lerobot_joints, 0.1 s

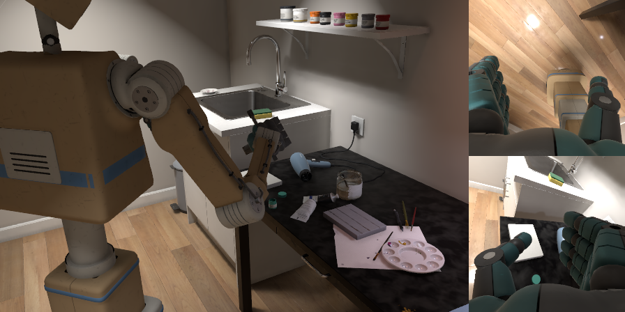R joints 11 25 96 44 -37 45, 687 -293 985, 90 28 -34, 41 -81 42, 56, tips 0 -42 180, 43 39 184, 14 39 184, -14 39 184, -43 39 184. L joints 54 15 64 18 -116 100, 653 242 1003, 0 0 -100, 0 -100 0, 156, tips 0 97 180, 43 -93 183, 14 -93 183, -14 -93 183, -43 -93 183. Torso joints 586. Camera -755 -709 1525, 87 33 -37, 33 -94 -5
{"right_j1.pos": 10.8, "right_j2.pos": 24.6, "right_j3.pos": 96.0, "right_j4.pos": 43.7, "right_j5.pos": -36.6, "right_j6.pos": 45.0, "right_grip.pos": 36, "right_thumb_x.pos": 0.0, "right_thumb_y.pos": -42.2, "right_thumb_z.pos": 180.2, "right_index_x.pos": 42.7, "right_index_y.pos": 39.2, "right_index_z.pos": 183.6, "right_middle_x.pos": 14.2, "right_middle_y.pos": 39.2, "right_middle_z.pos": 183.6, "right_ring_x.pos": -14.2, "right_ring_y.pos": 39.2, "right_ring_z.pos": 183.6, "right_little_x.pos": -42.7, "right_little_y.pos": 39.2, "right_little_z.pos": 183.6, "left_j1.pos": 53.9, "left_j2.pos": 15.5, "left_j3.pos": 63.9, "left_j4.pos": 17.8, "left_j5.pos": -115.6, "left_j6.pos": 99.6, "left_grip.pos": 100, "left_thumb_x.pos": 0.0, "left_thumb_y.pos": 96.6, "left_thumb_z.pos": 180.2, "left_index_x.pos": 42.7, "left_index_y.pos": -93.4, "left_index_z.pos": 183.4, "left_middle_x.pos": 14.2, "left_middle_y.pos": -93.4, "left_middle_z.pos": 183.4, "left_ring_x.pos": -14.2, "left_ring_y.pos": -93.4, "left_ring_z.pos": 183.4, "left_little_x.pos": -42.7, "left_little_y.pos": -93.4, "left_little_z.pos": 183.4, "t1.pos": 586.4}

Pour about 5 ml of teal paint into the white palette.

{"right_j1.pos": 16.1, "right_j2.pos": 24.8, "right_j3.pos": 92.1, "right_j4.pos": 40.3, "right_j5.pos": -50.3, "right_j6.pos": 45.5, "right_grip.pos": 36, "right_thumb_x.pos": 0.0, "right_thumb_y.pos": -42.5, "right_thumb_z.pos": 180.3, "right_index_x.pos": 42.7, "right_index_y.pos": 38.7, "right_index_z.pos": 183.7, "right_middle_x.pos": 14.2, "right_middle_y.pos": 38.7, "right_middle_z.pos": 183.7, "right_ring_x.pos": -14.2, "right_ring_y.pos": 38.7, "right_ring_z.pos": 183.7, "right_little_x.pos": -42.7, "right_little_y.pos": 38.7, "right_little_z.pos": 183.7, "left_j1.pos": 53.9, "left_j2.pos": 15.5, "left_j3.pos": 64.1, "left_j4.pos": 17.9, "left_j5.pos": -115.8, "left_j6.pos": 99.6, "left_grip.pos": 100, "left_thumb_x.pos": 0.0, "left_thumb_y.pos": 96.6, "left_thumb_z.pos": 180.2, "left_index_x.pos": 42.7, "left_index_y.pos": -93.4, "left_index_z.pos": 183.4, "left_middle_x.pos": 14.2, "left_middle_y.pos": -93.4, "left_middle_z.pos": 183.4, "left_ring_x.pos": -14.2, "left_ring_y.pos": -93.4, "left_ring_z.pos": 183.4, "left_little_x.pos": -42.7, "left_little_y.pos": -93.4, "left_little_z.pos": 183.4, "t1.pos": 586.4}
